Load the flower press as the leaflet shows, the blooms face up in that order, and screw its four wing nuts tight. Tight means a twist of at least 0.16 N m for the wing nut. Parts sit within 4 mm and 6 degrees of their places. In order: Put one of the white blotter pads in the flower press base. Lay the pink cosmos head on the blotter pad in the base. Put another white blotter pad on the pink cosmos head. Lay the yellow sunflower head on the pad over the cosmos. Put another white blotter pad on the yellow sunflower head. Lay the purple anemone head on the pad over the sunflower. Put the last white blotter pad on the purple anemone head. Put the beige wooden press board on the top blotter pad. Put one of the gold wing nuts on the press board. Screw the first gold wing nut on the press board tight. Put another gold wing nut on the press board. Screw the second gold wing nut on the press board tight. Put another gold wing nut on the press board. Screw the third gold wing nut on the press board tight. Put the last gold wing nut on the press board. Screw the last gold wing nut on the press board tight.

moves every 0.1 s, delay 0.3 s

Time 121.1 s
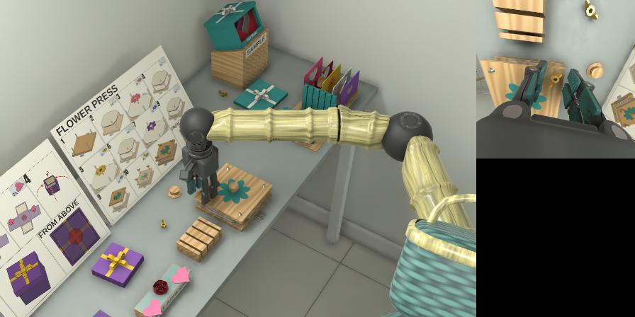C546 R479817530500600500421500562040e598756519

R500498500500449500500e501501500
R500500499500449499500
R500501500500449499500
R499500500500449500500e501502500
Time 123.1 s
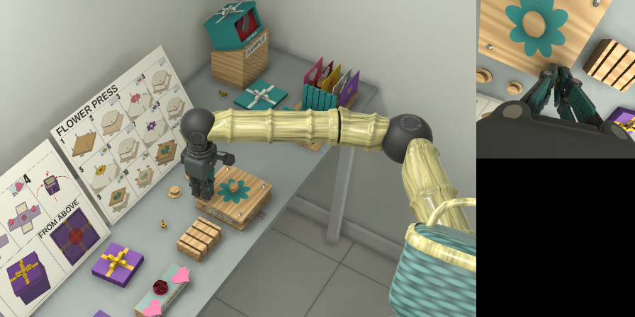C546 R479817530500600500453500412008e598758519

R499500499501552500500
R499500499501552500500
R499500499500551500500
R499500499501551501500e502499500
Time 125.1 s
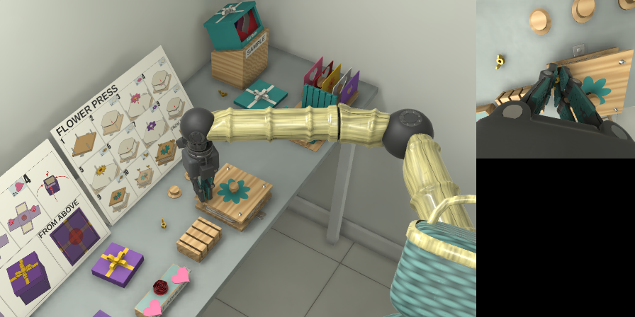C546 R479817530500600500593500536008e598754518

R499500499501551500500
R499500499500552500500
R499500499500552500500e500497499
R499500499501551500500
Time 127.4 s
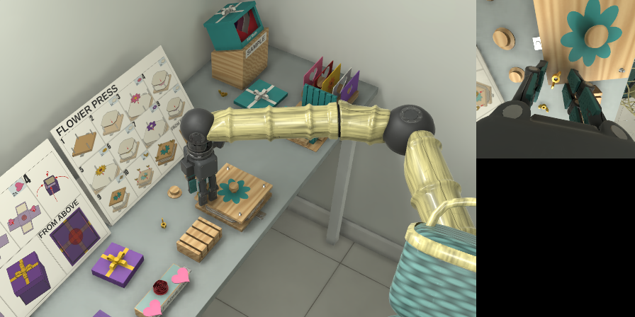C546 R479817530500600500563500423040e598750518

R500500499500449499500e500504500
R500500500500449500500
R500500500500449500500
R500499500500449500500e501503500
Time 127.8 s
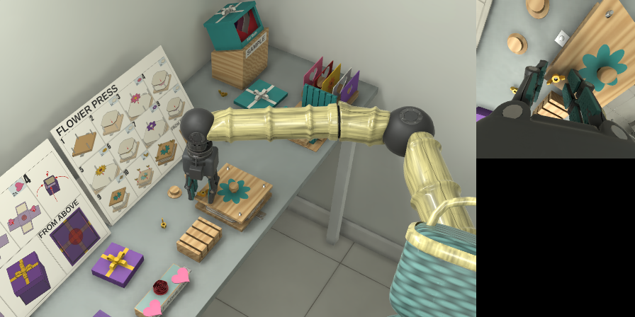C546 R479817530500600500599500488040e598752518

R499500499500449500500
R500500500500449500500
R500499500500449500500e501505501
R500500499500449499500
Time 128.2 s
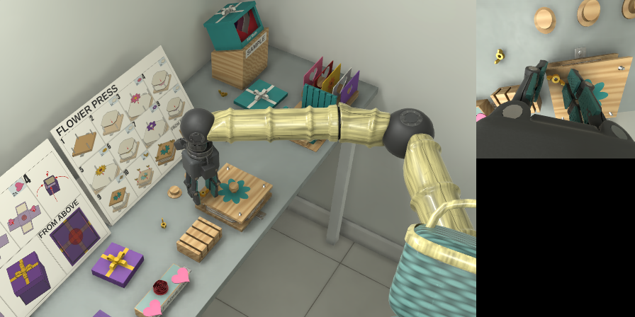C546 R479817530500600500580500561040e598753518

R499501499500449499500
R499500500500449500500
R500499500499448500500e502503500
R501499500500449500500
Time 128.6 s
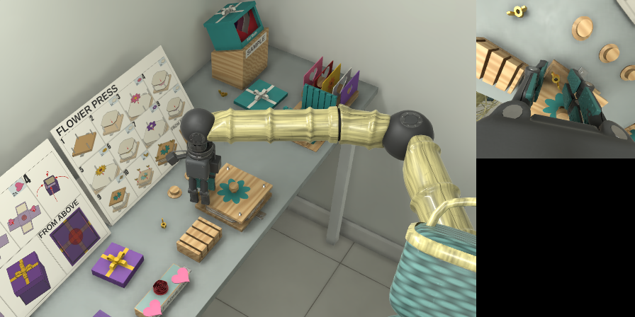C546 R479818530500600500506500600040e598755518

R500500500500449499500
R499499500500449499500e499503500
R499500499500449500500
R500501499500449500500
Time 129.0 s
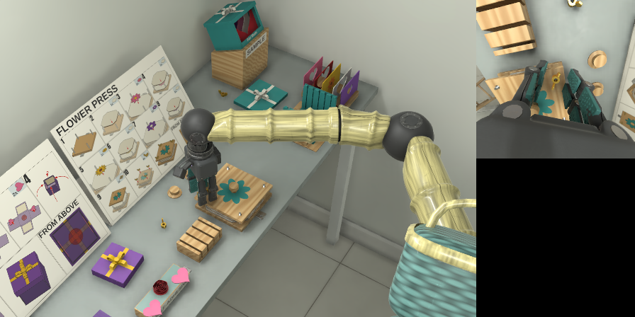C546 R479817530500600500435500576040e598756518

R501501500500449499500e501503500
R500499500500449499500
R499500500499449500500
R499500499499449500500e501502500
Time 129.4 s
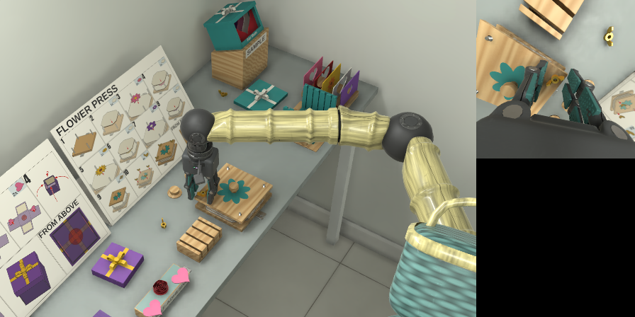C546 R479817530500600500402500519040e598757519

R500500499500448500500
R500500500500448500500e501502500
R500499500500449500500
R500499500500454500500
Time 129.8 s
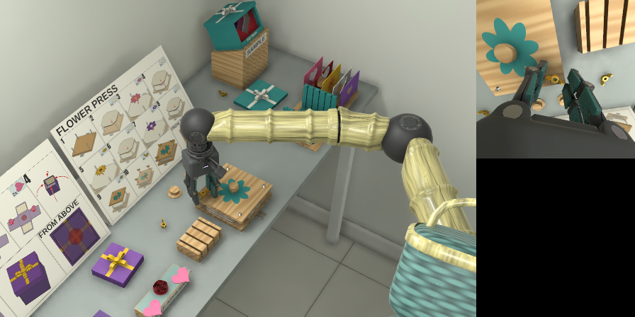C546 R479817530500600500416500445040e598758519

R500499499500473500500e500501500
R500500499500491500500
hold
hold
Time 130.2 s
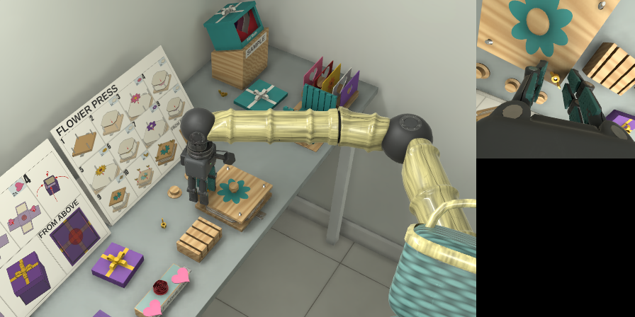C546 R479817530500600500473500404040e599758519

R500500500500500500460
hold
hold
hold
R499500499
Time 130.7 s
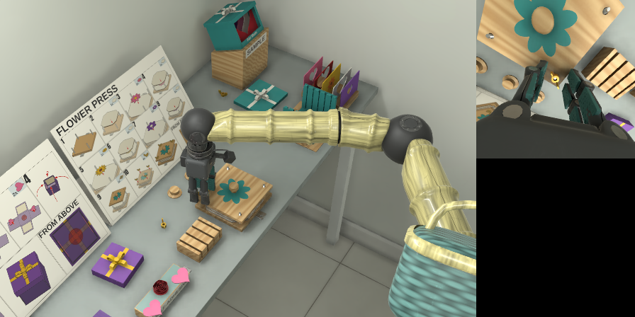C546 R479817530500600500475500403040e599758519

hold
R499500499500505500500
R499500499500523500500
R499500499500541500500
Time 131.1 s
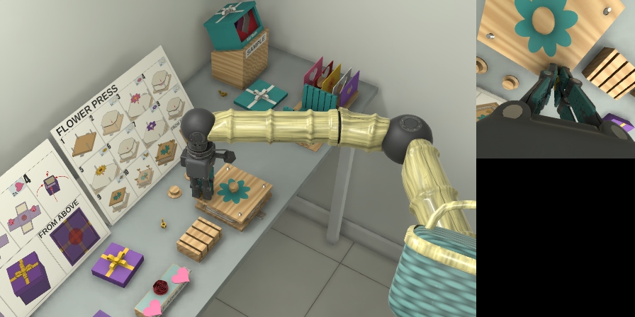C546 R479817530500600500475500403008e599758519

R499500499500550500500e498500500
R499500499500551500500
R499500499500551500500
R499500499501551500500
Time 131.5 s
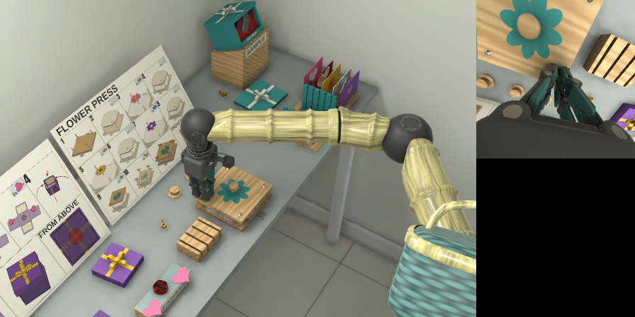C546 R479817530500600500445500416008e598757519

R499500499501551500500e499499500
R499500499500551500500
R499500499500551500500
R499500499501551500500
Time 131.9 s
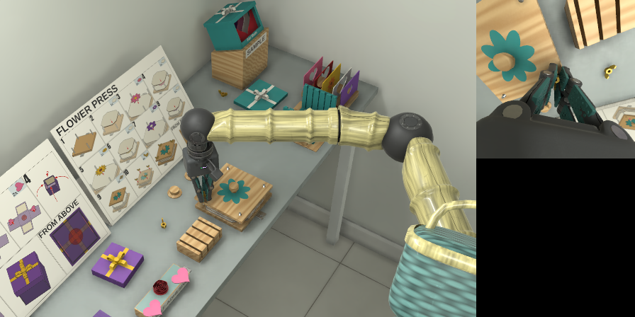C546 R479817530500600500403500478008e598756518

R499500499501550500500e499499500
R499500499500550500500
R499500499500551500500
R499500499501551500500
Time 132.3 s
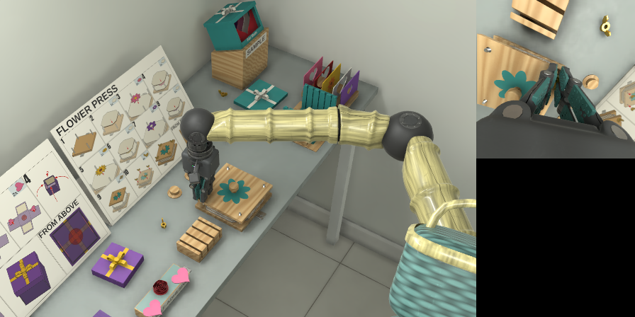C546 R479817530500600500414500551008e598755518

R499500499501551500500
R499500499500551500500e500498499
R499500499500551500500
R499500499501550500500e499500500
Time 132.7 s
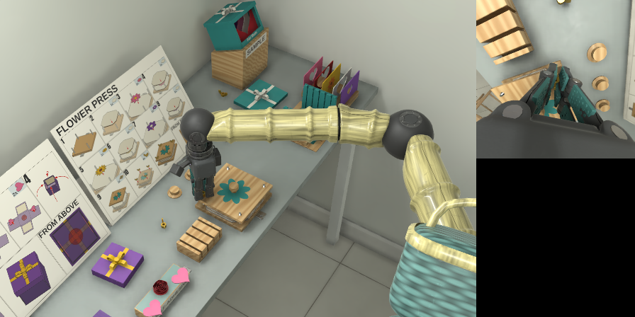C546 R479818530500600500473500596008e598754518

R499500499501551500500
R499500499500543500500
R499500499500523500500
R499500499501507500500
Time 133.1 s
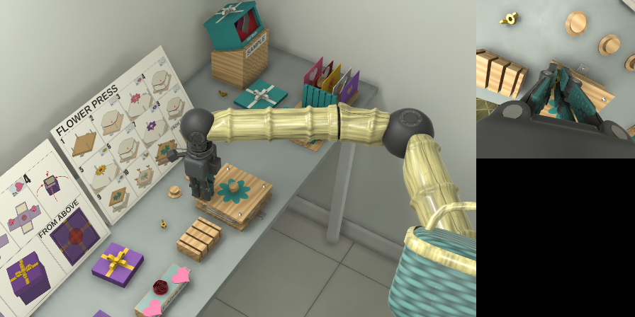C546 R479818530500600500547500588008e598753518

hold
hold
R500500500500500500500
hold
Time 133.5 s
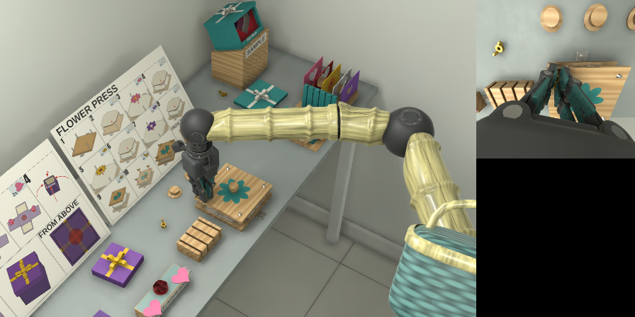C546 R479818530500600500578500563008e598752518

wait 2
R499500499500499500532
R499500499500498500500
hold
R500499500500495500500
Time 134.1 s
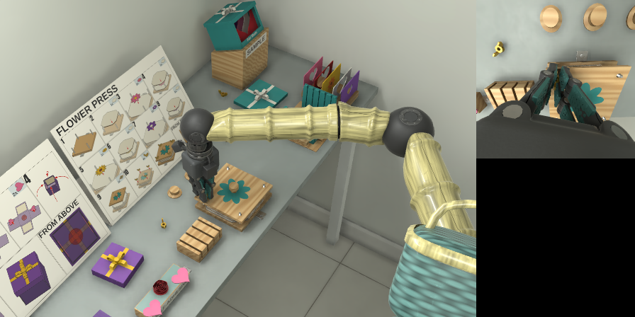C546 R479818530500600500578500563011e598752518

R500499500500478500500
R500500500500460500500
R500500500500452500500
R500500500500450500500e501507501
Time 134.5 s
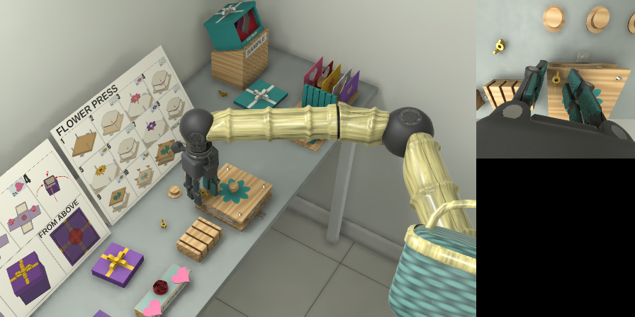C546 R479818530500600500572500569040e598752518

R500500500500450500500
R500500499500450500500
R500500499500450500500
R500499499500450500500
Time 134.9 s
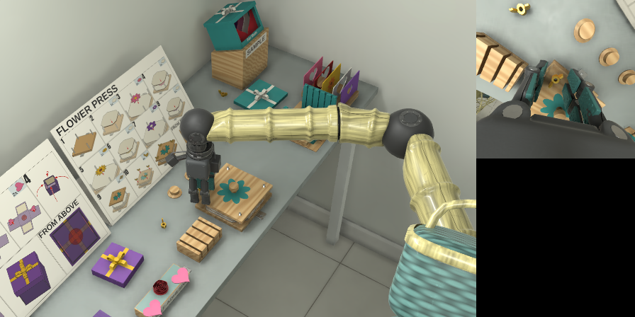C546 R479818530500600500509500600040e598753518

R500500500500450499500e500504500
R499500500500450499500
R499500500499450499500
R500499500499450500500e501503500
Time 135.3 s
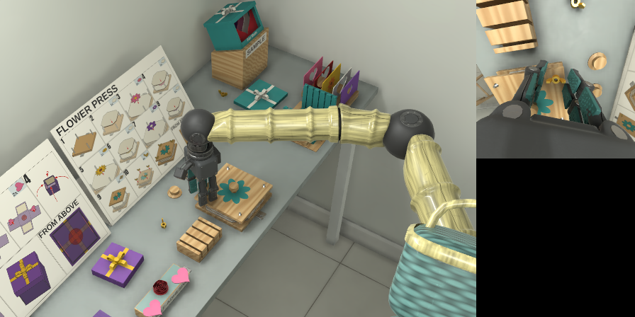C546 R479817530500600500439499579040e599754518

R500500499500450500500
R500500500500456500500
R499499500500474500500
R500500499
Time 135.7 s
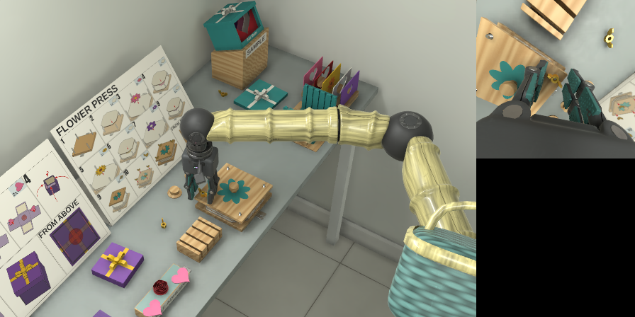C546 R479818530500600500401500516040e598756518

hold
hold
R500500500500500500460
hold
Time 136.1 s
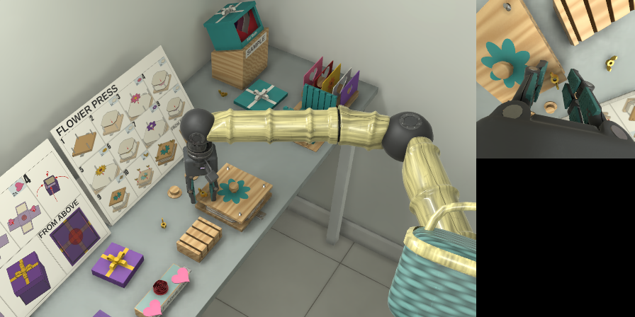C546 R479818530500600500401500484040e598756518

hold
hold
hold
hold
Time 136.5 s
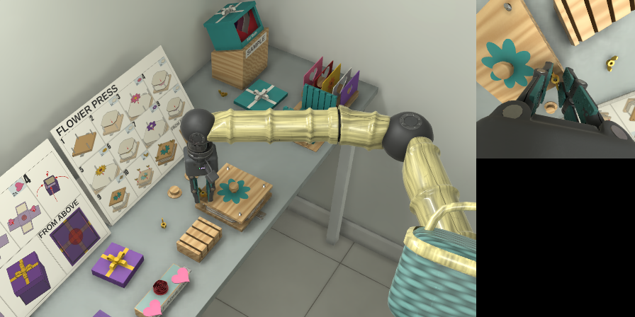C546 R479818530500600500401500484011e598756518

R499499499500507500500
R499499499500526500500
R499499499500544500500
R499499499500552500500e499499500
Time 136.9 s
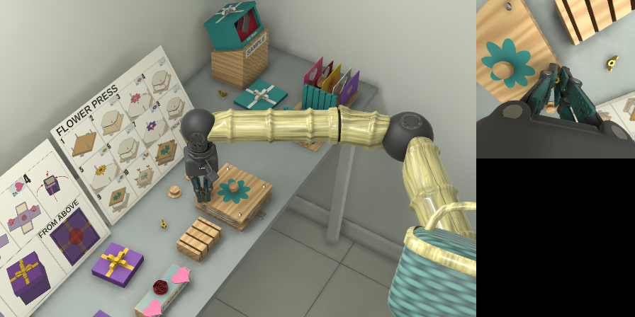C546 R479818530500600500401500485008e598756518

R499499499500553500500
R499499499500552500500
R499499499500552500500
R499499499501552500500
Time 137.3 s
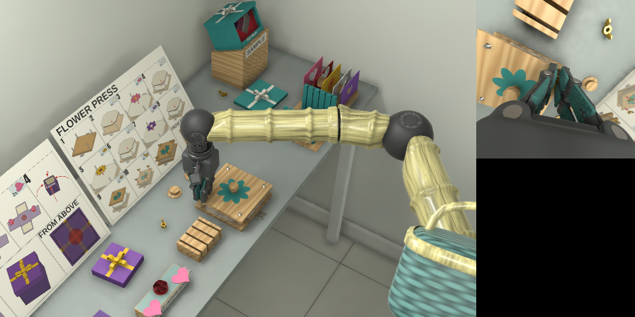C546 R479818530500600500417500555008e598755518

R499499499501551500500e500496499
R499499499500546501500
R499499499500540500500
R499499499500532500500
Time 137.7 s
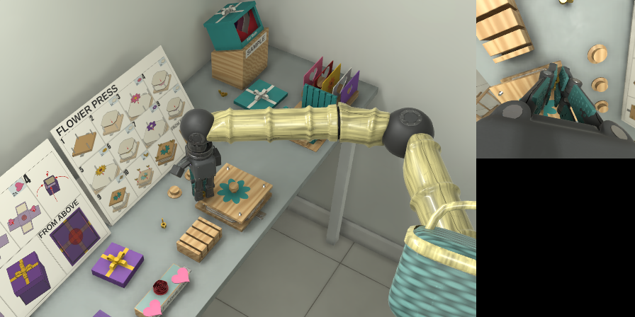C546 R479818530500600500470500596008e598753518

R499499499501524501500e502499500
R499499499501517500500
R499499499500511500500
hold
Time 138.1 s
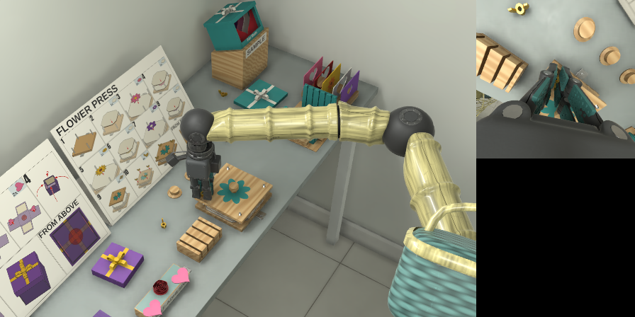C546 R479818530500600500524500597008e598751518

hold
R500500499
hold
hold
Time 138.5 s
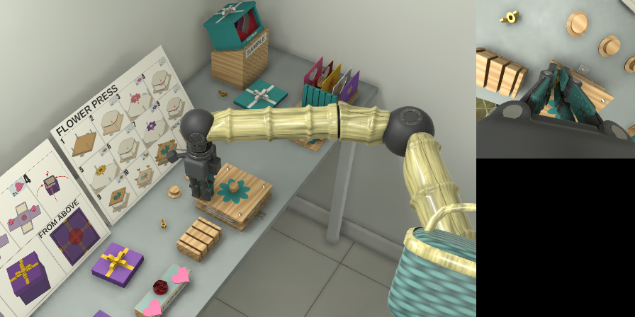C546 R479818530500600500537500593008e598751518

hold
hold
R499499499500500500532
hold
R500499500500501500500
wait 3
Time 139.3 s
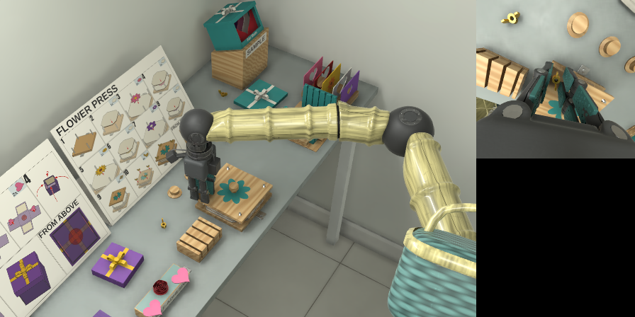C546 R478818530500600500537500593034e598751518

R499494499
R500485500
R500477500
R500473499
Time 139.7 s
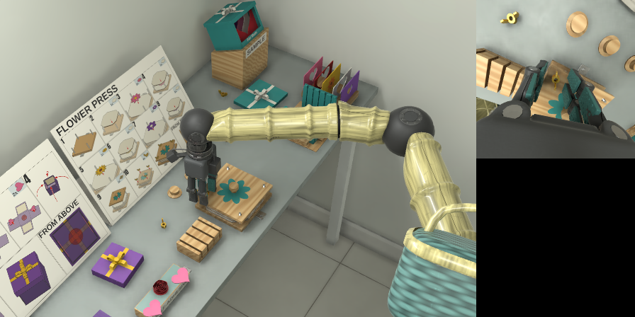C546 R479818530500600500537500593040e598751518

R499475499
R499481500
R500490500
R500496500
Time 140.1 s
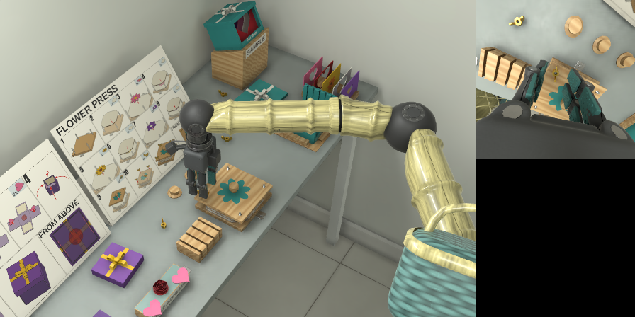C546 R479808530500600500537500593040e598745517

R500499500
hold
hold
R495500496500487500500
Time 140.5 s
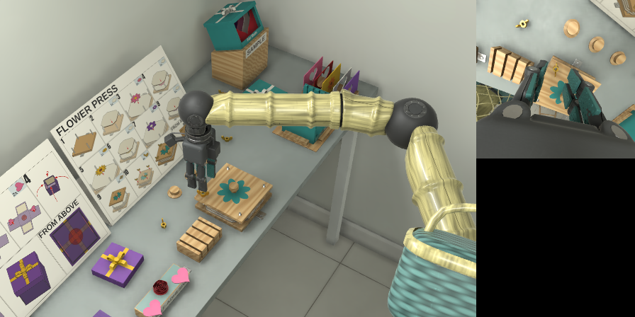C546 R479804530500600500537500593040e598744517

R489499493500473500500
R484499490500461500500e486506499
R481499488500453500500e483508499
R479499487500449500500e481507498
R479498486500449500500
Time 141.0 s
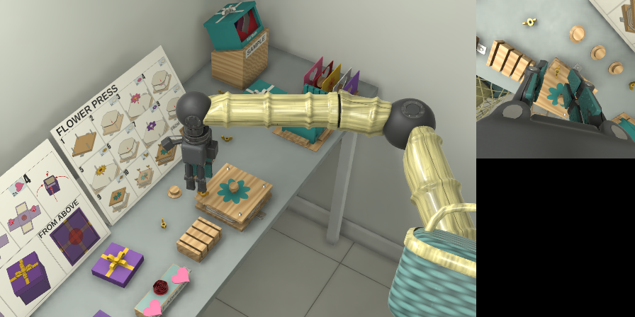C546 R476804529500600500518500598040e596744516

R479499485500449500500
R480499487500449500500
R480500487500448500500
R480501487500448500500e482509496
